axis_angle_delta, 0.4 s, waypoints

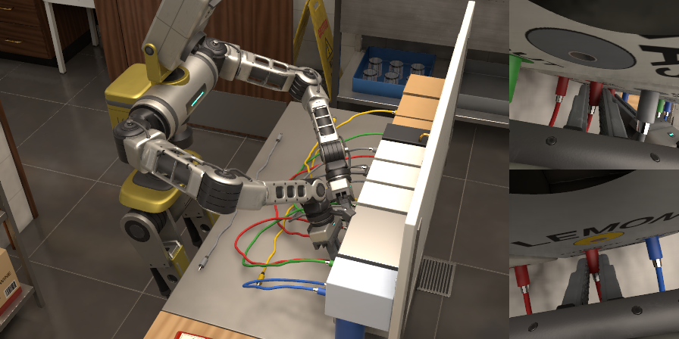R 551 -149 89, 44 -16 -88, 1 -98 18, 14. L 552 -44 117, 46 -66 -60, 1 -67 74, 14. Base. Camera 812 -1283 1297, -31 72 -62, 93 36 -4

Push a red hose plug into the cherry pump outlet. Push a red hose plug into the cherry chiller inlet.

right position: 0.2 0.0 0.0; rotation: 0.77 0.52 0.37 0.3; gripper: 2.4
left position: 0.1 0.1 0.0; rotation: -0.31 -0.65 0.69 0.4; gripper: 2.4
base: 0.1 0.0 0.0
